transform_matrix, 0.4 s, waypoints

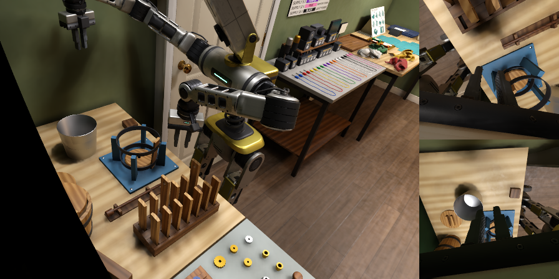R 482 -381 392, 0 0 -100, -96 -28 0, 16. L 341 98 216, 6 -4 -100, 84 -54 7, 25. Base. Camera 815 708 864, -55 -56 -62, -78 61 14
right matrix: 0.279 -0.960 0.000 0.482 -0.960 -0.279 0.003 -0.381 -0.003 0.000 -1.000 0.392; gripper: 0.016
left matrix: 0.540 0.840 0.057 0.341 0.842 -0.538 -0.039 0.098 -0.003 0.069 -0.998 0.216; gripper: 0.025
base: 0.000 0.000 0.000

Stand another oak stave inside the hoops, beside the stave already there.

right matrix: 0.279 -0.960 0.000 0.482 -0.960 -0.279 0.002 -0.381 -0.002 0.000 -1.000 0.392
left matrix: 0.094 0.995 0.018 0.314 0.996 -0.094 -0.003 0.210 -0.001 0.018 -1.000 0.247
